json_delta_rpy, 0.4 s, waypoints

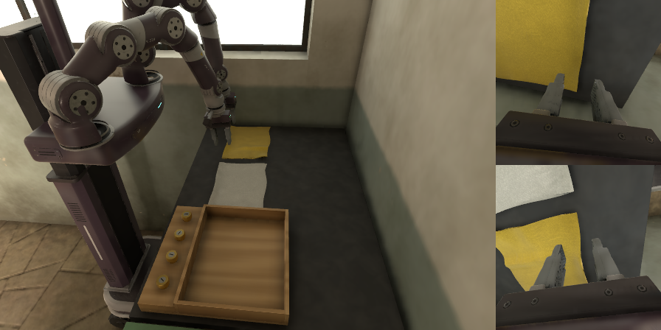R 326 187 54, 11 0 -99, -99 0 -11, 42. L 322 344 58, 11 6 -99, -99 0 -11, 42. Base. Camera 542 -785 687, -10 79 -61, 99 11 -2

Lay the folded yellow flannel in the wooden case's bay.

{"right": {"position": {"x": 1.3, "y": 6.8, "z": -40.0}, "rotation": {"roll": 0.0, "pitch": 0.1, "yaw": -0.5}}, "left": {"position": {"x": 5.4, "y": 6.2, "z": -44.2}, "rotation": {"roll": 0.0, "pitch": 0.3, "yaw": -0.8}}, "base": {"forward": 0.0, "left": -0.1, "turn_left": 0.0}}
